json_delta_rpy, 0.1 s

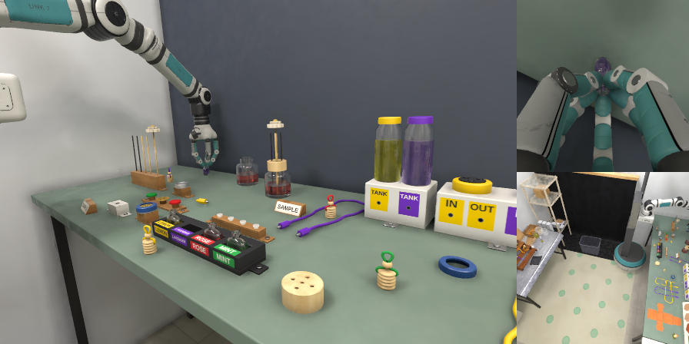R 756 176 50, 0 0 -100, 33 94 0, 12, tips 0 -14 147, 13 -4 147, 9 12 147, -8 12 147, -13 -4 147. Base. Camera 50 -743 249, 72 66 -21, 66 -75 -5

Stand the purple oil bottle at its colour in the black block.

{"arm": {"grip": 0.00, "thumb": {"thumb_x": 0.0, "thumb_y": 3.4, "thumb_z": -1.9}, "index": {"index_x": -4.6, "index_y": 1.2, "index_z": -2.9}, "middle": {"middle_x": -3.3, "middle_y": -4.3, "middle_z": -2.8}, "ring": {"ring_x": 2.3, "ring_y": -3.5, "ring_z": -2.8}, "little": {"little_x": 3.8, "little_y": 2.2, "little_z": -2.9}}}
